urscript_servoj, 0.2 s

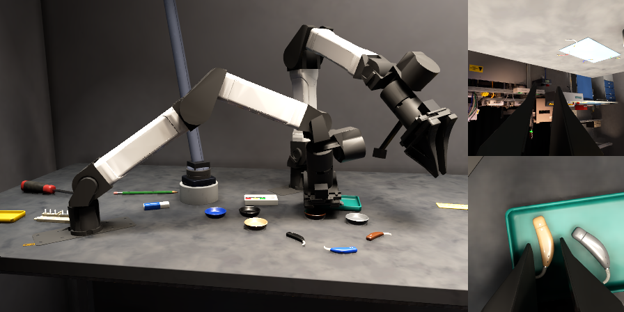R joints 64 55 56 56 65 107, 201 237 19, -30 36 -88, 66 74 8, 28. L joints 0 -6 120 19 91 -13, 452 315 127, 74 2 -68, 14 97 18, 19. Camera 907 -462 321, -83 52 -20, 53 85 0
servoj([1.1141, 0.9645, 0.9805, 0.9825, 1.1311, 1.8698]) # right
rq_move(160) # right
servoj([-0.0078, -0.1017, 2.0874, 0.3275, 1.5842, -0.2300]) # left
rq_move(191) # left

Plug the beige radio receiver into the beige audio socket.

servoj([1.1141, 0.9644, 0.9648, 1.0097, 1.1311, 1.8698]) # right
rq_move(161) # right
